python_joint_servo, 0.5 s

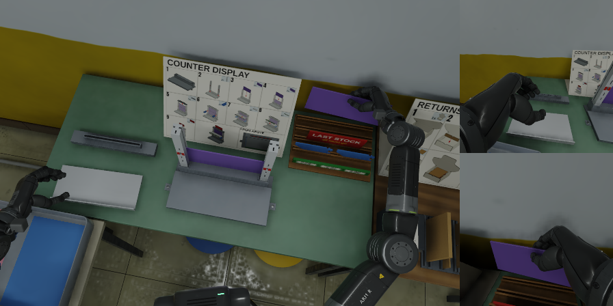R joints 115 49 -84 40 115 -46 12, 784 -437 188, 39 55 -74, 91 -34 23, 0, tips 17 44 122, 21 58 127, 4 56 126, -12 65 122, -28 67 110. L joints 137 95 -89 112 99 -57 44, 505 391 235, 36 -55 -75, -93 -27 -24, 37, tips 15 -21 125, 21 -73 125, 4 -73 125, -12 -73 122, -28 -76 109. Torso joints 110. Base. Camera 224 -32 1163, 37 -2 -93, -2 -100 2
right.servo_j([2.013, 0.850, -1.468, 0.703, 2.006, -0.795, 0.202])
right.gripper.move(0.000)
right.move_thumb(0.017, 0.044, 0.122)
right.move_index(0.021, 0.058, 0.127)
right.move_middle(0.004, 0.056, 0.126)
right.move_ring(-0.012, 0.065, 0.122)
right.move_little(-0.028, 0.067, 0.110)
left.servo_j([2.386, 1.662, -1.551, 1.954, 1.728, -0.987, 0.774])
left.gripper.move(0.037)
left.move_thumb(0.015, -0.021, 0.125)
left.move_index(0.021, -0.073, 0.125)
left.move_middle(0.004, -0.073, 0.125)
left.move_ring(-0.012, -0.073, 0.122)
left.move_little(-0.028, -0.076, 0.109)
torso.move(0.110)
base.move(0.000, 0.000, 0.000)

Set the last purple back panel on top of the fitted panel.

right.servo_j([2.147, 0.988, -1.558, 0.985, 1.903, -0.799, 0.430])
right.move_thumb(0.018, 0.056, 0.116)
right.move_index(0.020, 0.051, 0.124)
right.move_middle(0.004, 0.050, 0.123)
right.move_little(-0.027, 0.067, 0.110)
left.servo_j([2.381, 1.663, -1.557, 1.956, 1.726, -0.980, 0.772])
left.move_ring(-0.012, -0.074, 0.122)
torso.move(0.112)
